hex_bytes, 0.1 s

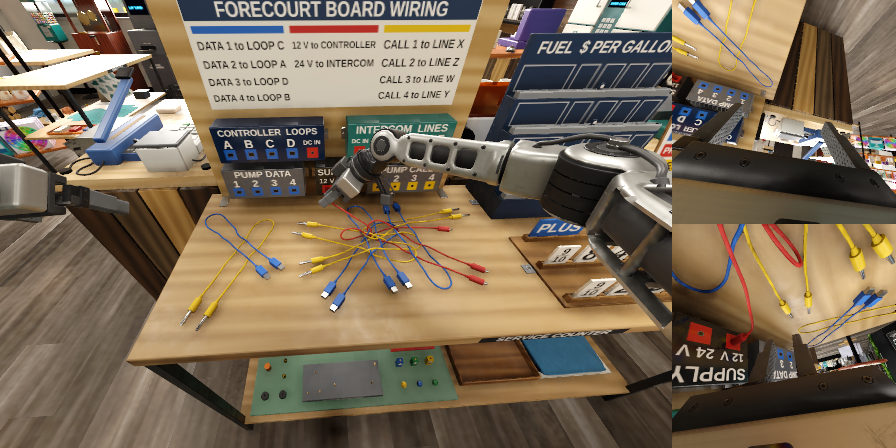R -22 368 490, -61 76 22, -34 0 -94, 24. L -381 230 274, -8 77 64, -99 0 -14, 110. Base. Head -8 43. Camera 470, 0 68 73, 100 0 0

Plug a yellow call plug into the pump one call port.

84B80186878980A77CC6F800800800800800800000800800800800800
